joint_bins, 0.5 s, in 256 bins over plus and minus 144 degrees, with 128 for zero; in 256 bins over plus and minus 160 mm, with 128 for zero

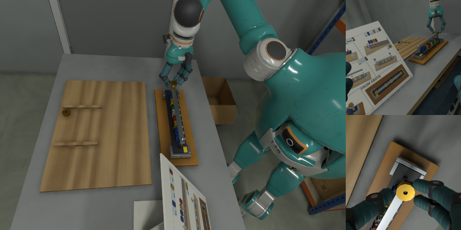R joints 103 138 -69 137 -65 85 32, 276 -420 953, 1 0 -100, -99 13 -1, 25, tips 0 -21 146, 12 20 147, -12 21 147. L joints 47 50 23 123 -63 77 -132, 419 159 1069, 15 -97 -20, -96 -9 -28, 126, tips 0 75 145, 12 -74 147, -12 -74 147. Torso joints 379. Base. Camera 709 -100 1439, -52 -35 -78, -69 70 15

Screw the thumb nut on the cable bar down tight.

135 127 123 128 126 131 73 50 128 128 128 128 128 128 128 128 128 128 128 128 128 128 128 128 255 128 128 128 128 128 128 128 128 128 128 128 128 128
